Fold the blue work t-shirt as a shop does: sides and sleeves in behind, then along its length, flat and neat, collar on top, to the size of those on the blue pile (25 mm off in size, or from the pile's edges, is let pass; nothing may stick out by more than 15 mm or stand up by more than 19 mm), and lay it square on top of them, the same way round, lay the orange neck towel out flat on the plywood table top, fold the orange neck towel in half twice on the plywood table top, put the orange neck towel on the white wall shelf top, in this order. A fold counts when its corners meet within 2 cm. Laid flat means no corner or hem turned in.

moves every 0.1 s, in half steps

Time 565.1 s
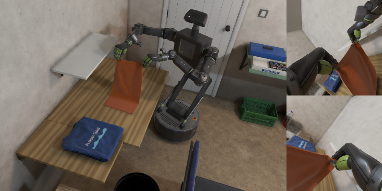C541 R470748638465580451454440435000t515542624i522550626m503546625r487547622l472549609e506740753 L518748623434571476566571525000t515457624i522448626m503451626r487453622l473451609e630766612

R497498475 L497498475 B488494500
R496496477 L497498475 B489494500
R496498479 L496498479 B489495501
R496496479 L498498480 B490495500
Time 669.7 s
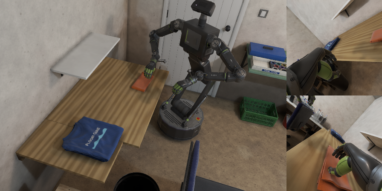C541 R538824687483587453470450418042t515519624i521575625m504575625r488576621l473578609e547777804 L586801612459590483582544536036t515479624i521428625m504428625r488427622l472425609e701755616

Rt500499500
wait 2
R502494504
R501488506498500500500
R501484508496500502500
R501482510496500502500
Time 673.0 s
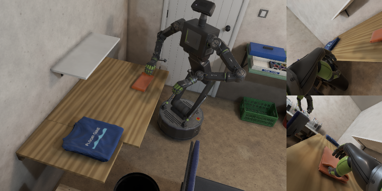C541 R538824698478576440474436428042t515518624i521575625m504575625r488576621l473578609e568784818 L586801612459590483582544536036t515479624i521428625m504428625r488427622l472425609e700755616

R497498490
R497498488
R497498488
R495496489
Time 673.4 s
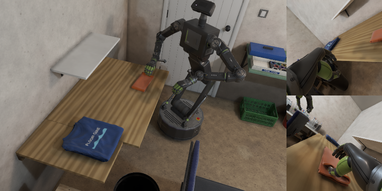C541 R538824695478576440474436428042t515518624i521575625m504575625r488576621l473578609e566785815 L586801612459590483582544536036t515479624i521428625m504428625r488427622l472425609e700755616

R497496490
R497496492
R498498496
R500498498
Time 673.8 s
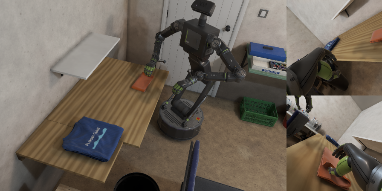C541 R537823693478577440474436428042t515518624i521575625m504575625r488576621l473578609e564785814 L586801612459590483582544536036t515479624i521428625m504428625r488427622l472425609e700755616

R500498500
hold
hold
hold
R502498500504500498500t500505500i500496500m500495500r500495500l500496500e474484497
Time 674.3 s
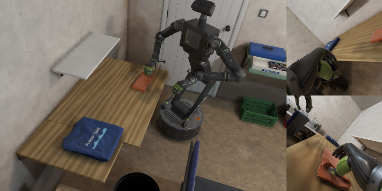C541 R537823693478576440474436428042t515518624i521575625m504575625r488576621l473578609e564785814 L586801612459590483582544536036t515479624i521428625m504428625r488427622l472425609e700755616

R502500500510500497500e452468495
R500500502513500495500i500496500m500495500r500495500l500496500
R500502504513500495500t500504500i500496500m500495500r500495500l500496500
R500502504513500495500t500504500i500496500m500495500r500495500l500495500
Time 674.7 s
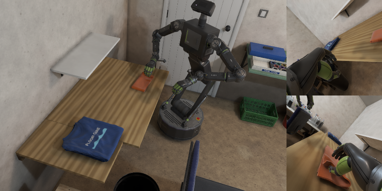C541 R537824693480582446472443423032t515523624i521570625m504569625r488570621l473573609e555779812 L586801612459590483582544536036t515479624i521428625m504428625r488427622l472425609e700755616

R502502504513502495500t500504500i500496500m500495500r500495500
R501500506513502495500t500504500i500496500m500495500r500495500l500495500
R503500506510500497500t500504500i500496500m500495500r500495500l500495500
R501500506508500497500t500504500i500496500m500495500r500495500l500495500
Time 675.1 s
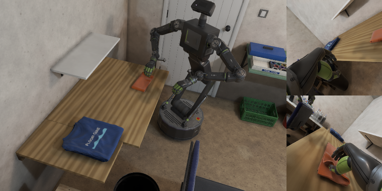C541 R537825694482587454470451419021t515528624i521565625m504563625r488563622l473567609e549774810 L586801612459590483582544536036t515479624i521428625m504428625r488427622l472425609e700755616

R504500504506500497500t500504500i500496500m500495500r500495500l500495500
R502500504504500498500t500504500i500496500m500495500r500495500l500495500
R503500506504498498500t500504500i500496500m500495500r500495500l500495500
R503500506t500505500i500496500m500495500r500495500l500495500
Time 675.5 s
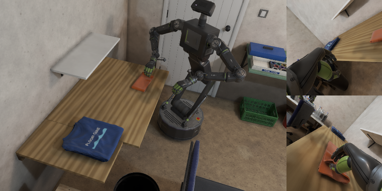C541 R537826695484589458469455416011t515532624i521560625m504557625r488557622l473561609e547772810 L586801612459590483582544536036t515479624i521428625m504428625r488427622l472425609e700755616

R503500506502500498500t500505500i500496500m500495500r500495500l500495500
Rt500505500i500496500m500495500r500495500l500495500
R502500504t499505500i500496500m500494500r500495500l500495500
R502500504t499505500i500495500m500494500r500495500l500495500
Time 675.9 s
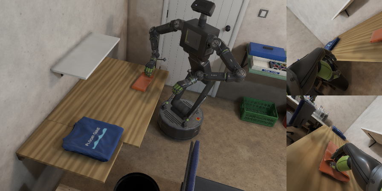C541 R538826696485590458469456416001t515537625i521556625m504551626r487551622l472555609e547771810 L586801612459590483582544536036t515479624i521428625m504428625r488427622l472425609e701755616

Rt500506500i500495500r500496500l500494500
Rt500508499i500495500
Rt500504499i500494499
Rt500507498i499497499m500496498
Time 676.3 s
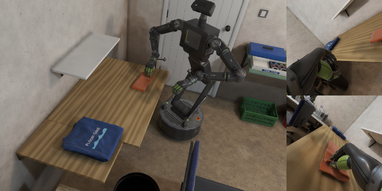C541 R538826696485590458469456416000t515537626i522553626m504550627r487547622l472549609e547771810 L586801612459590483582544536036t515479624i521428625m504428625r488427622l472425609e700755616

Rt502524491i498489495m501492495
Rt505540481i498481491m501488493
Rt508550470i498476487m502485491
hold
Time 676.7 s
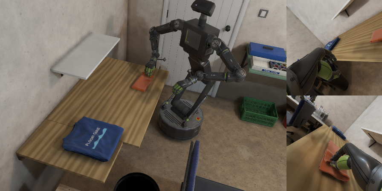C541 R538826696485590458469456416000t515540625i520551626m507550627r487547622l472549609e547771810 L586801612459590483582544536036t515479624i521428625m504428625r488427622l472425609e700755616

hold
Rt507545471
hold
Rm502486491
hold
R504498502
hold
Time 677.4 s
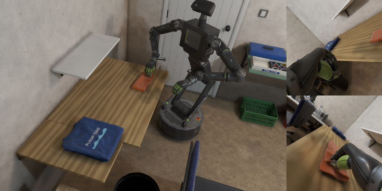C541 R538826696485590458469456416000t515542625i521551626m503548626r487547622l472549609e547771811 L586801612459590483582544536036t515479624i521428625m504428625r488427622l472425609e700755616

hold
R502498504498500502500
R503498506494500503500
R505498511489500505500
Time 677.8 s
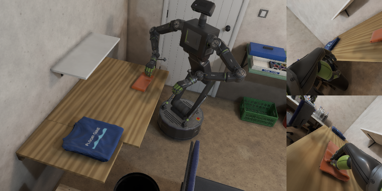C541 R538826697484589457469454417000t515542625i521551626m503548626r487547622l472549609e548772812 L586801612459590483582544536036t515479624i521428625m504428625r488427622l472425609e700755616

R507498513489500505500
R507498513487500505500e528514519
R507498511485498504500
R507498511487498505500
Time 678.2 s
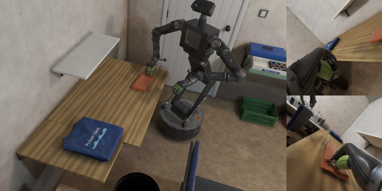C541 R539826699481584449471445421000t515542625i521551626m503548626r487547622l472549609e555775816 L586801612459590483582544536036t515479624i521428625m504428625r488427622l472425609e700755616

R507500513487500505500
R505500513489500505500
R505500511494500503500
hold
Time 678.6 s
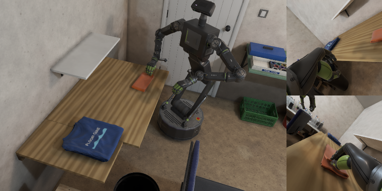C541 R540826701479579443473439425000t515542625i521551626m503548626r487547622l472549609e564780820 L586801612459590483582544536036t515479624i521428625m504428625r488427622l472425609e700755616

R502500502498500500500
hold
hold
R500496500t507543473m502487492
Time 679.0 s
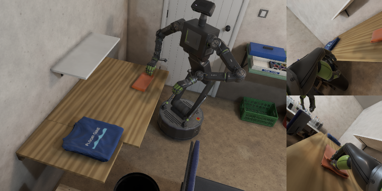C541 R540826701479579442473438426000t515542625i521551626m503548626r487547622l472549609e565781820 L586801612459590483582544536036t515479624i521428625m504428625r488427622l472425609e700755616

R500494500t504531483i499485492m501495495r499506501l499506501
R502494500t501503496i500504499m500511499r499514501l498515501
R502494500t499482500i500518500m501520500r499522500l499522500
R500494500t498477500i496520500m501517500r500516499l500516499
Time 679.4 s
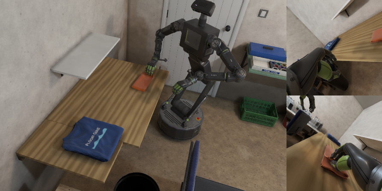C541 R540825701479579442473438426001t515541623i524557625m504558625r486560622l471562610e564780820 L586801612459590483582544536036t515479624i521428625m504428625r488427622l472425609e700755616

R500494502t500476501i497518499m501517500r501509499l501508499
R501494506t500490501i498507500m500507500r501506500l502505499
R503494508t500499500i499501500l501504500
R505492511
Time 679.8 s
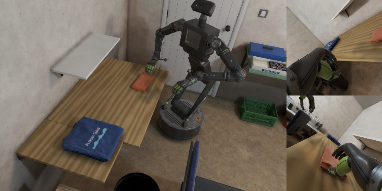C541 R540824702479579442473438426037t515520624i521573625m504572625r487571622l472573609e564779821 L586801612459590483582544536036t515479624i521428625m504428625r488427622l472425609e700755616

R507490513t500502500m500499500
R506486515
R506484517
R508480517
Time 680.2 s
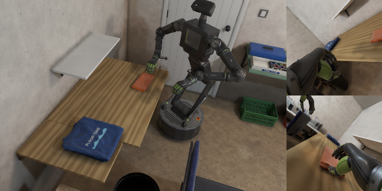C541 R542822705479579442473438426034t515522624i521572625m504571625r487572622l472574609e565776823 L586801612459590483582544536036t515479624i521428625m504428625r488427622l472425609e700755616

R506478515
hold
R502494502
hold
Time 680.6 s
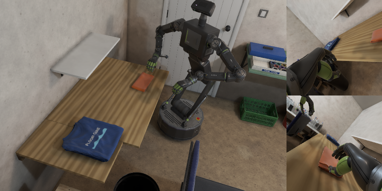C541 R542819707479579442473438426034t515522624i521572625m504571625r487572622l472574609e564774825 L586801612459590483582544536036t515479624i521428625m504428625r488427622l472425609e700755616

hold
R497494494502500498500t500494500i500506500m500506500r500506500l500506500
R491488487508500497500t500482500i500518500m500518500r500518500l500518499
R486482480513500495500t500476500i500524500m500522500r500520501l500522496
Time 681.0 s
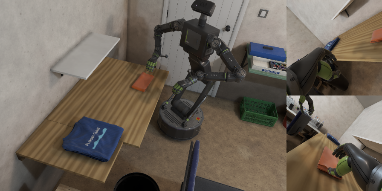C541 R541818705480581445472442424056t515512625i521583626m504583626r487583622l472587610e559771823 L586801612459590483582544536036t515479624i521428625m504428625r488427622l472425609e700755616

R481480476517502494500m500519500r500518500l500516496
R479480470519502494500r500510499
R478482465523500492500
R476486461523500490500
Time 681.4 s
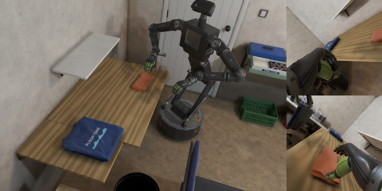C541 R537814698484590458469456416084t515497624i521596625m504597626r487597622l472597606e545765815 L586801612459590483582544536036t515479624i521428625m504428625r488427622l472425609e700755616

R474488461523500490500e446478438
R474492459523500490500e451480434
R472496459523500490500
R471502457523500490500
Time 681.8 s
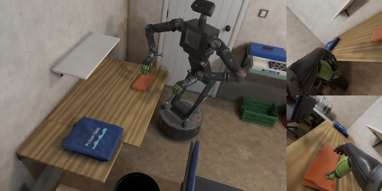C541 R531814689491596475467473409085t515497624i521597625m504597626r487597622l472598606e535761801 L586801612459590483582544536036t515479624i521428625m504428625r488427622l472425609e700755616

R469508454523502490500
R471514457523502492500
R474518461521500492500
R481524470519500492500
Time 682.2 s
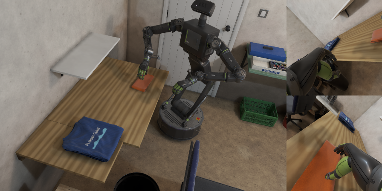C541 R524818680497600492466491407085t515497624i521597625m504597626r487597622l472598606e529760785 L586801612459590483582544536036t515479624i521428625m504428625r488427622l472425609e701755616

R488528479517500494500
R493530487510500497500
R495526493506500499500
R498516498
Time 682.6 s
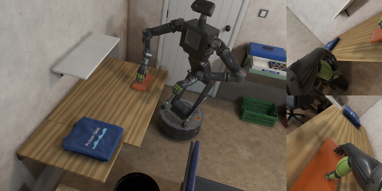C541 R523825678500600500466500406085t515497624i521597625m504597626r487597622l472598606e529761777 L586801612459590483582544536036t515479624i521428625m504428625r488427622l472425609e701755616

hold
R500498502500500500500
Re496492496
hold
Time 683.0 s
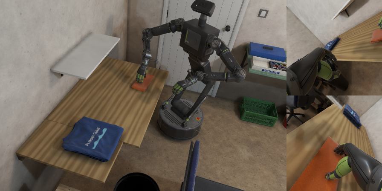C541 R523825678500600500466500406085t515497624i521597625m504597626r487597622l472598606e528761776 L586801612459590483582544536036t515479624i521428625m504428625r488427622l472425609e701755616

hold
hold
R502500502
R502502502
hold
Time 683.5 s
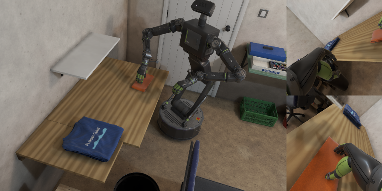C541 R523825678500600500466500406085t515497624i521597625m504597626r487597622l472598606e528761776 L586801612459590483582544536036t515479624i521428625m504428625r488427622l472425609e701755616

R502502502
hold
R502502502
R500502502
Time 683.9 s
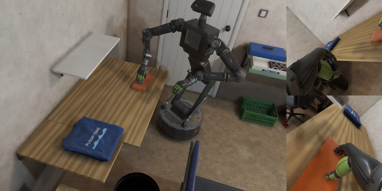C541 R523826678500600500466500406085t515497624i521597625m504597626r487597622l472598606e528761776 L586801612459590483582544536036t515479624i521428625m504428625r488427622l472425609e701755616

R500502502
R500502502
hold
R502502502
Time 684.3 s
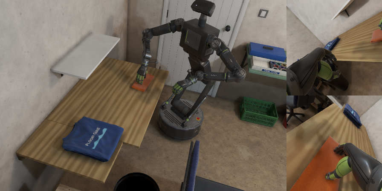C541 R523827678500600500466500406085t515497624i521597625m504597626r487597622l472598606e529761776 L586801612459590483582544536036t515479624i521428625m504428625r488427622l472425609e701755616

hold
hold
hold
R500500502
R500500502498500500500
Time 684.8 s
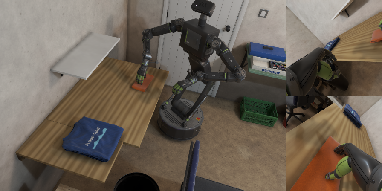C541 R523827678500600500466500406085t515497624i521597625m504597626r487597622l472598606e529762776 L586801612459590483582544536036t515479624i521428625m504428625r488427622l472425609e701755616

R502500502498500502500
R502500502498500502500
hold
R500502502
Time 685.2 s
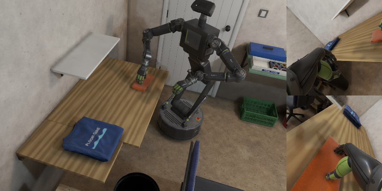C541 R523827678499600499466499406085t515497624i521597625m504597626r487597622l472598606e529762777 L586801612459590483582544536036t515479624i521428625m504428625r488427622l472425609e701755616

Rm500500499
Rt500499500
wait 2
R502502502
Rm499500501
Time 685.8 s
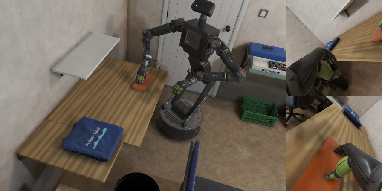C541 R523828678499600499466499406085t515497625i521596625m504597625r487597622l472598606e529762777 L586801612459590483582544536036t515479624i521428625m504428625r488427622l472425609e701755616

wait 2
R502500502
R506500501i500501500
R512502499498500500500
R516502498
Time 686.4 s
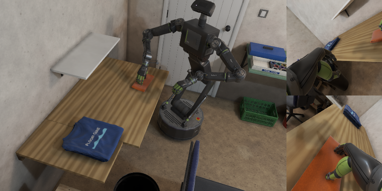C541 R524828677499600498466498406085t514497625i521597625m503597625r487597622l472598606e529763777 L586801612459590483582544536036t515479624i521428625m504428625r488427622l472425609e701755616

R521500496t501500499m501500500
R525500495t502500499
R527502493500498500500i501500501
R525502493
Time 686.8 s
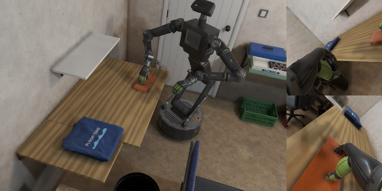C541 R528828676499600498466498406085t514497624i521597625m504597625r487597622l472598606e530764776 L586801612459590483582544536036t515479624i521428625m504428625r488427622l472425609e701755616

R525500495m501500500
R523500496500498498500t502500501
R518502498
Ri500500499
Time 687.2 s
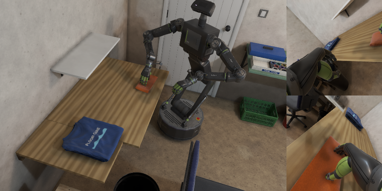C541 R532828675499600498467498406085t515497624i521597626m504597625r487597622l472598606e530766774 L586801612459590483582544536036t515479624i521428625m504428625r488427622l472425609e701755616

hold
hold
R508502501
R514500498t501499500
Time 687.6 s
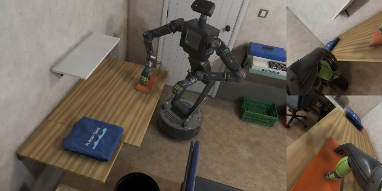C541 R532828675499600498467498406085t515497624i521597625m504597625r487597622l472598606e530766774 L586801612459590483582544536036t515479624i521428625m504428625r488427622l472425609e701755616

R525500495502498500500i500499500
R533502492
R539502490500498500500
R541500490
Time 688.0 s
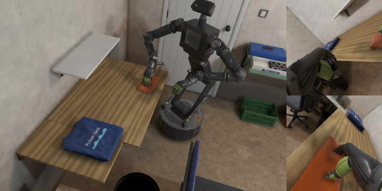C541 R538828673499600498468498405085t515496624i521597625m504597625r487597622l472598606e531768772 L586801612459590483582544536036t515479624i521428625m504428625r488427622l472425609e701755616

R537500490500498498500
R529500493
R518502498
Rm500501500
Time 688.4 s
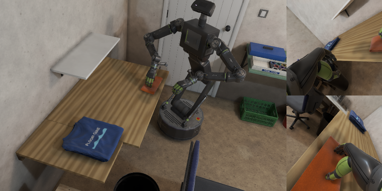C541 R544828671499600499469498405085t515496624i521596625m504597625r487597622l472598606e532769769 L586801612459590483582544536036t515479624i521428625m504428625r488427622l472425609e701755616

R506500501t502500500
hold
hold
hold
R506500501
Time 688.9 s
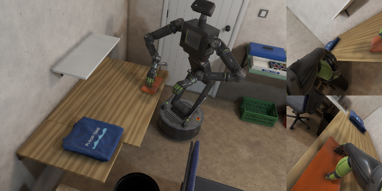C541 R544828671499600499469498405085t515496624i521597625m504597625r487597622l472598606e532770769 L586801612459590483582544536036t515479624i521428625m504428625r488427622l472425609e701755616

R514500500498498500500
R525500495t501501501i501500501
R535500492500498500500
R542500488m499500500
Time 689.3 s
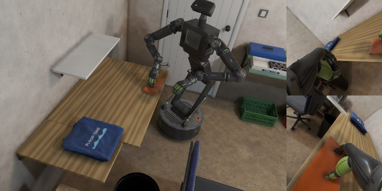C541 R549828669499600498470498405085t515497625i521597626m504597625r487597622l472598606e533771768 L586801612459590483582544536036t515479624i521428625m504428625r488427622l472425609e701755616

R547500489500498498500t501500500i500501500r500496500l500497501
R545500489500496498500t500506501i500497500m500498500r500495500l500496502
R543500489t500514501i500493501m501496500
R537500492t501520501i500490501m501494500
